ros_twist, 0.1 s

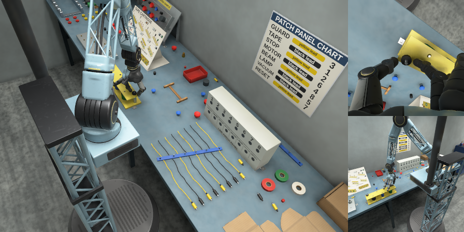R 395 343 105, 1 0 -100, -42 91 -1, 38, tips 0 -32 176, 30 124 158, 0 29 178, -30 123 159. Base. Camera -128 -698 1228, 41 51 -76, 82 -57 6

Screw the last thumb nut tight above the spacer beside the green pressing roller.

twist: {linear: {x: 0.000, y: 0.000, z: 0.000}, angular: {x: 0.00, y: 0.00, z: 0.48}}
gripper: {position: 0.034}
thumb: {thumb_x: 0.000, thumb_y: 0.022, thumb_z: -0.004}
index: {index_x: 0.000, index_y: -0.007, index_z: 0.009}
middle: {middle_x: 0.000, middle_y: -0.036, middle_z: -0.010}
ring: {ring_x: 0.000, ring_y: -0.017, ring_z: 0.012}
cmd_vel: {linear: {x: 0.000, y: 0.000}, angular: {z: 0.00}}
